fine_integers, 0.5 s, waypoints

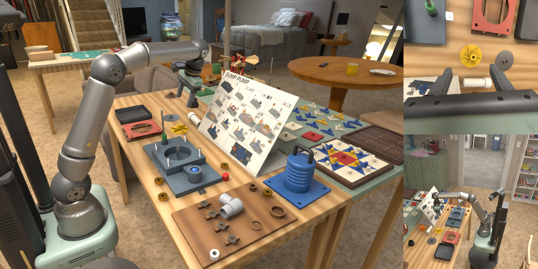R 528 178 168, -20 27 -94, -14 94 30, 69. Base. Camera 105 -767 542, 42 78 -47, 88 -48 -1
52817,17752,16779,2571,-29216,-4305,6934,0,0,0

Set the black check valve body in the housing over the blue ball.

63259,29252,13933,9964,-31024,-6350,6934,2,-6,0
